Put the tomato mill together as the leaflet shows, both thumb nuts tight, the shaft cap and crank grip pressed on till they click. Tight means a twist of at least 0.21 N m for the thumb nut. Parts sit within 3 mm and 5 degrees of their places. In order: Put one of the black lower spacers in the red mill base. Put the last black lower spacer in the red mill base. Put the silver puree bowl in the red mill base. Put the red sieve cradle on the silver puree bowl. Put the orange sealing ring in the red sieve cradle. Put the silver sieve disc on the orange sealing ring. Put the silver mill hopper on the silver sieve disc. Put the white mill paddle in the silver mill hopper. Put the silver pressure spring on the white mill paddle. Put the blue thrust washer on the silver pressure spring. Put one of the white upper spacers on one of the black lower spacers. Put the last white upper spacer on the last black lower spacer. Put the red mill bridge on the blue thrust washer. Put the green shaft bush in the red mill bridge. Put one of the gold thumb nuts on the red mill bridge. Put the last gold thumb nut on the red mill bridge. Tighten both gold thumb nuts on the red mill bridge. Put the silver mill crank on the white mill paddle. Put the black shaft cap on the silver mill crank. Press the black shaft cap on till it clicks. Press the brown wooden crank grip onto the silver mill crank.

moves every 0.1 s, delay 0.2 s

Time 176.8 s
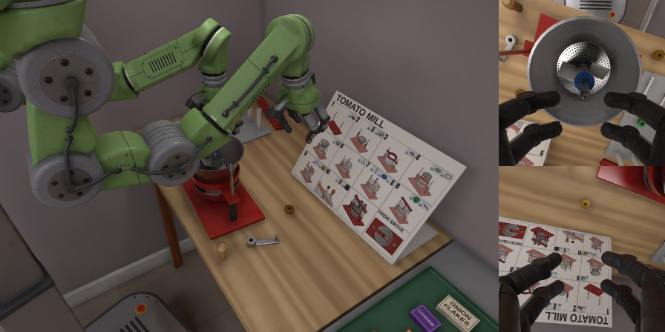C541 R530623431521595523427500569043t519471646i518530646m482530646r482470646e461604383 L477641451500600500427500568043t519529631i518470631m482471631r482529631e403599441

Lt500533506i500468506m500468506r500532506
Lt500521501i500481501m500481501r500519501
Lt500509499
Lm500498500r500502500
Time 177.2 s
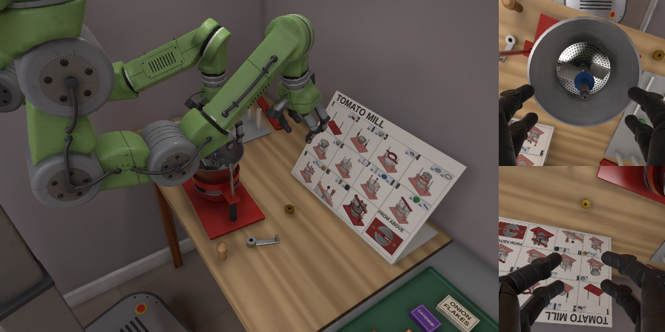C541 R530623431521595523427500569043t519471646i518530646m482530646r482470646e460604383 L477641451500600500427500568116t519565648i518433647m482434647r482567647e403599441

hold
hold
R498502500 L500489507501500499500t500494500i500505500m500505500r500495500
L503480517502500498500t500488500i500511500m500510500r500489500
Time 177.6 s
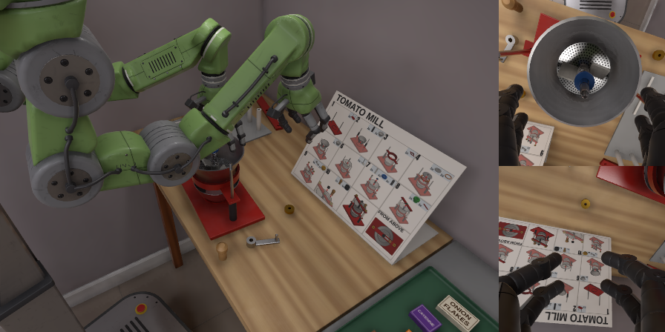C541 R530623431521595523427500569043t519471646i518530646m482530646r482470646e460604383 L477641451500600500427500568126t519574647i518426647m482426647r482574647e403599441

L508487532504499496500t500489500i500511500m500511500r500489500
L512503545506499494500t500491499i500509499m500511499r500490499
L514515550507500493500t500494499i500509499m500511499r500489499
L514520550507500493500t500495500i500510500m500511500r500489500
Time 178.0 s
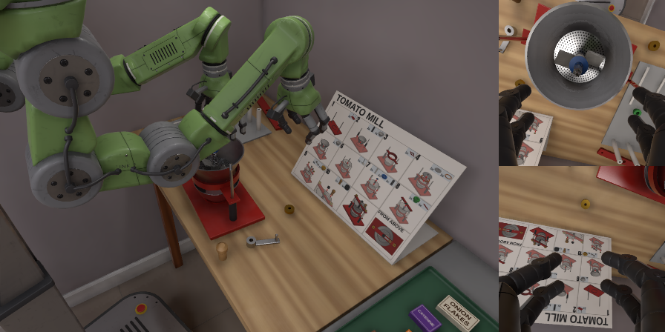C541 R530623430521595523427500569043t519471646i518530646m482530646r482470646e460604383 L479636458503600503427500568112t519564647i518436648m482436647r482564647e405597443

L513522548508500493500t500495500i500511500m500512500r500488500
L513522548508500493500t500493500i500511500m500513500r500487500
L513523548508500492500t500492500i500511500m500512500r500488500
L513523548508500492500t500492500i500511500m500512500r500488500
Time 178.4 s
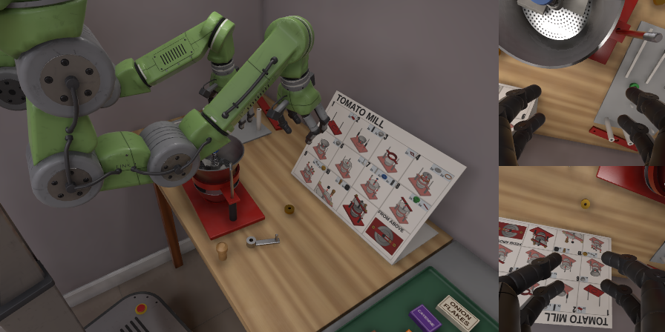C541 R530624431521595523427500569043t519471646i518530646m482530646r482470646e460604383 L486644480511599513427500568092t519556647i518448647m482450647r482551647e408603449

L513523548507500492500t500492500i500512500m500512500r500488500
L514522548507500492500t500491500i500512500m500510500r500490500
R499499500 L514523548508500492500t500491500i500505500m500505500r500495500
L513523548508500493500t500489500i500505500m500503500r500497500
